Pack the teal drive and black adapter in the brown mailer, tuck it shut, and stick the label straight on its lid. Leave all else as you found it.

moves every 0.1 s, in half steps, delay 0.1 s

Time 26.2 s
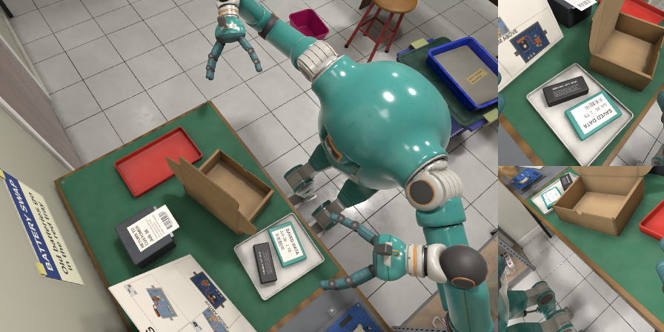C564 R500673416511545411404528503126t500425646i512574647m488574647e533703497 L555668286420555522524496597126t500575645i512426647m488426647e639694247

hold
R500496500 L500496500
R500486500e503486503 L500486500e507482501
R501472501e504470504 L501472501e511466503
R501462501499500501500e504458504 L501460501499500501500e513454504
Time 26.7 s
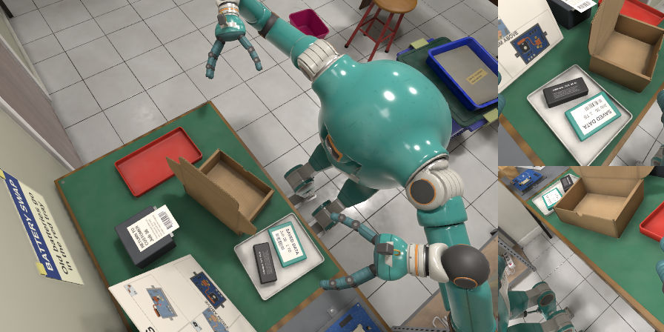C564 R500671416511545411404528503126t500425646i512574647m488574647e533702498 L555666286420555522524497597126t500575645i512426647m488426647e640693247

R500454500e501454504 L501452501e511448503
R500442500e496444504 L500440500e510436501
R501444501e497444503 L500442500e510438501
R501452501e500452503 L501450501e510448504
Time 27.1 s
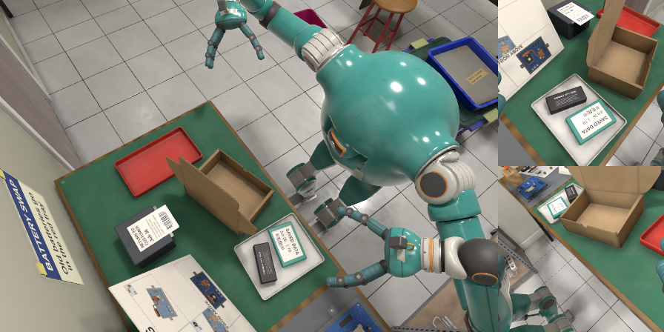C564 R500659416510545411404527503126t500425646i512574647m488574647e533692498 L555654286419555522524497597126t500575645i512426647m488426647e642681248

R500456500499500501500e503456503 L501456501499500501500e508456506
R500456500e503456503 L501456501e510456507
R501454501e503452503 L503452500e513450507
R503454500e503452503 L501454499e513450507
